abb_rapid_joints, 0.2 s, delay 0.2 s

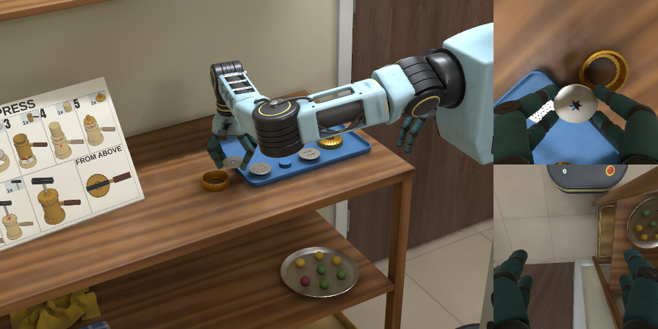R joints 22 9 -39 104 23 -115 -45, 406 -63 -25, 0 0 -100, 0 100 0, 112, tips 19 -66 131, 19 66 131, -19 66 131, -19 -66 131. L joints 29 80 -32 94 -99 88 63, 428 484 54, 0 0 -100, 59 81 0, 41, tips 18 29 131, 19 -28 131, -19 -30 131, -19 29 131. Torso joints 647. Base. Camera -991 1034 948, 79 -33 -51, -41 -91 -5
T_ROB_R: MoveAbsJ [22.4,8.6,-39.1,104.0,22.5,-115.1,-45.0], vmax, fine, tool0;
T_ROB_R: g_MoveTo 111.7;
T_ROB_R: Set_thumb [18.6,-65.8,131.2];
T_ROB_R: Set_index [18.6,65.7,131.2];
T_ROB_R: Set_middle [-18.6,65.7,131.2];
T_ROB_R: Set_ring [-18.6,-65.7,131.2];
T_ROB_L: MoveAbsJ [28.9,79.8,-31.9,93.5,-98.9,87.9,62.6], vmax, fine, tool0;
T_ROB_L: g_MoveTo 40.8;
T_ROB_L: Set_thumb [18.3,28.6,131.0];
T_ROB_L: Set_index [18.6,-28.4,130.9];
T_ROB_L: Set_middle [-18.6,-29.6,130.8];
T_ROB_L: Set_ring [-18.6,29.3,130.9];
Set_torso [646.8];
Set_base [0.0,0.0,0.0];

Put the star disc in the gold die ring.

T_ROB_L: MoveAbsJ [28.9,79.3,-31.8,83.9,-99.3,86.7,63.3], vmax, fine, tool0;
T_ROB_L: g_MoveTo 25.8;
T_ROB_L: Set_thumb [18.2,27.1,130.8];
T_ROB_L: Set_index [18.6,-24.4,130.3];
T_ROB_L: Set_middle [-18.6,-25.4,130.2];
T_ROB_L: Set_ring [-18.6,24.8,130.2];
Set_base [0.0,0.1,0.0];
